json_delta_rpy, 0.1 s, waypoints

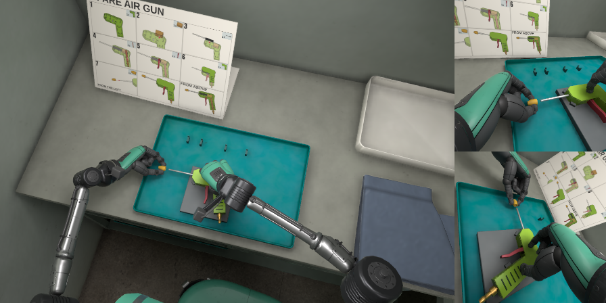R 430 217 58, 0 1 -100, 60 80 1, 23, tips 14 20 124, 15 73 126, 6 43 74, -10 40 66, -22 39 60. L 437 383 35, 10 -68 -73, -99 -14 0, 0, tips 15 -37 124, 16 -60 125, 7 -45 62, -10 -43 56, -22 -42 51. Camera 159 75 1087, 35 12 -93, 33 -94 0

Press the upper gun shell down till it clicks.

{"right": {"position": {"x": 0.6, "y": -1.1, "z": 3.7}, "rotation": {"roll": -0.8, "pitch": 0.2, "yaw": -0.1}, "thumb": {"thumb_x": 2.5, "thumb_y": 0.6, "thumb_z": 0.5}, "index": {"index_x": 0.1, "index_y": 2.0, "index_z": 0.1}, "middle": {"middle_x": -0.2, "middle_y": -0.1, "middle_z": 0.1}, "ring": {"ring_x": -0.1, "ring_y": 0.0, "ring_z": -0.3}, "little": {"little_x": 0.3, "little_y": 0.0, "little_z": -0.9}}, "left": {"position": {"x": 1.2, "y": 1.3, "z": 0.3}, "rotation": {"roll": -0.7, "pitch": -0.2, "yaw": -0.3}, "thumb": {"thumb_x": 1.8, "thumb_y": -11.9, "thumb_z": -3.9}, "index": {"index_x": 2.0, "index_y": 12.9, "index_z": -4.3}, "middle": {"middle_x": 0.0, "middle_y": 0.5, "middle_z": 0.2}, "ring": {"ring_x": -0.2, "ring_y": 0.5, "ring_z": 0.1}, "little": {"little_x": 0.4, "little_y": 0.0, "little_z": 0.0}}}
